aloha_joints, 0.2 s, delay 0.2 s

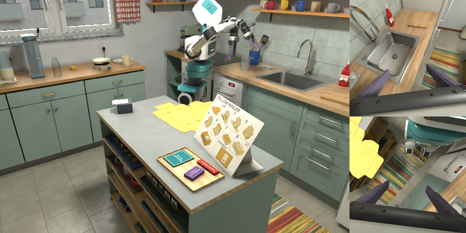R joints 132 33 -96 106 -52 97 -107, 355 -113 328, 0 0 -100, 0 100 0, 128. L joints 155 51 -128 119 -83 68 61, 494 239 347, 61 0 -79, 0 -100 0, 128. Torso joints 397. Base. Camera 879 -2264 808, -40 81 -43, 90 44 0
[2.707, 0.896, -2.229, 2.083, -1.442, 1.195, 1.061, 1.00, 2.298, 0.578, -1.680, 1.849, -0.907, 1.685, -1.865, 1.00, 0.397, 0.000, 0.000, 0.000]

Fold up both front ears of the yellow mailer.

[2.709, 0.897, -2.228, 2.088, -1.444, 1.195, 1.066, 1.00, 2.300, 0.579, -1.679, 1.851, -0.906, 1.687, -1.865, 1.00, 0.397, 0.121, -0.014, -0.245]
